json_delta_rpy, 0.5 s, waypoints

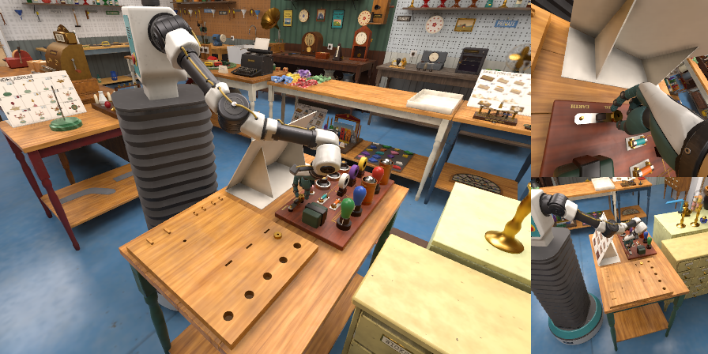R 310 -544 30, 0 0 -100, 15 99 0, 1, tips 2 35 124, 28 58 125, 7 45 70, -10 42 62, -22 41 56. Base. Camera -219 -1184 597, 43 74 -51, 87 -50 1

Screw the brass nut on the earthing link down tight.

{"arm": {"position": {"x": 0.1, "y": 0.3, "z": -0.2}, "grip": 0.00, "thumb": {"thumb_x": 13.2, "thumb_y": 7.2, "thumb_z": -2.5}, "index": {"index_x": -7.9, "index_y": -7.7, "index_z": -3.6}, "middle": {"middle_x": 0.0, "middle_y": -0.1, "middle_z": 0.0}, "ring": {"ring_x": 0.0, "ring_y": 0.0, "ring_z": 0.2}, "little": {"little_x": 0.7, "little_y": 0.1, "little_z": -0.7}}, "base": {"forward": -0.1, "left": 0.1, "turn_left": 0.0}}
